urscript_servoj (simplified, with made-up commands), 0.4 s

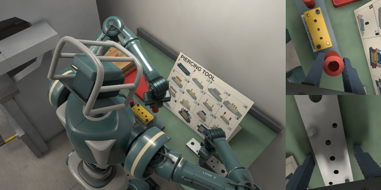R joints 96 78 -122 126 -106 68 -32, 324 -330 15, 0 0 -100, -99 13 0, 70. L joints 118 -1 -101 111 -72 85 -20, 301 -32 193, 16 20 -97, 80 -60 1, 31. Torso joints 419. Base. Camera -225 -448 1160, 44 41 -80, 66 -75 -2
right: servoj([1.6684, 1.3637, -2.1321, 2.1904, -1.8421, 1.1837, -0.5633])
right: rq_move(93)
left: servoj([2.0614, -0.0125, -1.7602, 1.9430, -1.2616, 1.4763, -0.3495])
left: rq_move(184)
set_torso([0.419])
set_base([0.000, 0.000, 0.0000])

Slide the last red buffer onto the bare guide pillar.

left: servoj([2.0549, -0.0471, -1.7409, 1.9566, -1.2869, 1.4677, -0.4043])
left: rq_move(255)
set_base([0.000, 0.000, -0.0004])
